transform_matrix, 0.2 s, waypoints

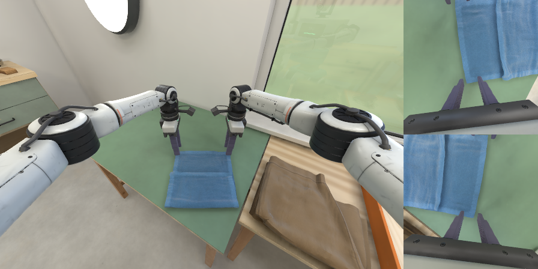R 611 -120 44, -6 6 -100, 100 0 -6, 41. L 612 111 44, -6 -6 -100, -100 0 6, 42. Base. Head 0 41. Camera 154 0 530, 75 0 -66, 0 -100 0
right matrix: 0.007 0.998 -0.061 0.611 0.998 -0.003 0.057 -0.120 0.057 -0.061 -0.996 0.044; gripper: 0.041
left matrix: -0.001 -0.998 -0.057 0.612 -0.998 0.004 -0.055 0.111 0.056 0.056 -0.997 0.044; gripper: 0.042
base: 0.000 0.000 0.000
head: 0.001 0.720

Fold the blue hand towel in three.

right matrix: 0.006 0.999 -0.052 0.614 0.999 -0.004 0.049 -0.119 0.048 -0.053 -0.997 0.036
left matrix: -0.004 -0.999 -0.048 0.615 -0.998 0.006 -0.055 0.111 0.055 0.048 -0.997 0.035
